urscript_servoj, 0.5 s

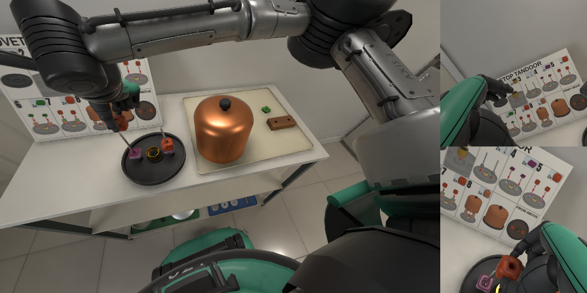R joints 113 16 -93 110 64 -83 110, 460 100 184, 3 22 -97, 99 -14 0, 17, tips 15 24 124, 15 68 125, 6 45 62, -10 42 56, -22 42 51. L joints 105 104 -53 139 96 -65 45, 396 271 365, 34 -25 -91, -94 0 -35, 96, tips 15 12 123, 21 -106 124, 4 -106 125, -13 -107 122, -28 -104 102. Torso joints 207. Base. Camera 147 -28 445, 53 -24 -81, -34 -94 6
servoj([1.9801, 0.2753, -1.6302, 1.9190, 1.1129, -1.4548, 1.9114]) # right
rq_move(210) # right
set_thumb([0.015, 0.024, 0.124]) # right
set_index([0.015, 0.068, 0.125]) # right
set_middle([0.006, 0.045, 0.062]) # right
set_ring([-0.010, 0.042, 0.056]) # right
set_little([-0.022, 0.042, 0.051]) # right
servoj([1.8370, 1.8114, -0.9172, 2.4232, 1.6762, -1.1361, 0.7843]) # left
rq_move(0) # left
set_thumb([0.015, 0.012, 0.123]) # left
set_index([0.021, -0.106, 0.124]) # left
set_middle([0.004, -0.106, 0.125]) # left
set_ring([-0.013, -0.107, 0.122]) # left
set_little([-0.028, -0.104, 0.102]) # left
set_torso([0.207])
set_base([0.000, 0.000, 0.0000])

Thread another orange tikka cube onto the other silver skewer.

servoj([1.9144, 0.2269, -1.6853, 1.8875, 1.0244, -1.4258, 1.9635]) # right
rq_move(250) # right
set_thumb([0.015, 0.035, 0.121]) # right
set_index([0.016, 0.057, 0.123]) # right
set_ring([-0.010, 0.043, 0.056]) # right
set_little([-0.021, 0.041, 0.051]) # right
servoj([1.8366, 1.8131, -0.9185, 2.4230, 1.6772, -1.1343, 0.7827]) # left
set_base([0.000, 0.000, -0.0003])
